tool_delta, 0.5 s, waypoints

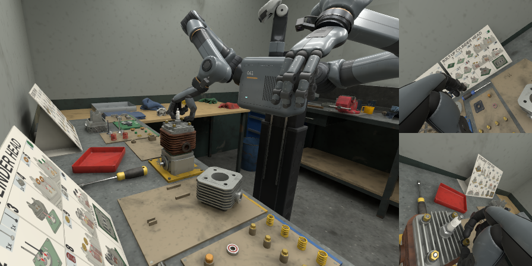R -59 202 805, -1 100 2, -96 -1 29, 6, tips 17 30 108, 25 62 108, 6 43 75, -13 40 67. L 200 53 443, 0 100 0, 77 0 64, 96, tips 17 13 122, 29 -106 123, 6 -107 125, -18 -107 121. Base. Camera 379, 1 29 96, 100 -4 0

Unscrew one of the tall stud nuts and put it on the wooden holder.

R499501500500500500494t500505500i500493501m500500500r500500500 L500500500t500500500i500500500m500500500r500500500 B500500500
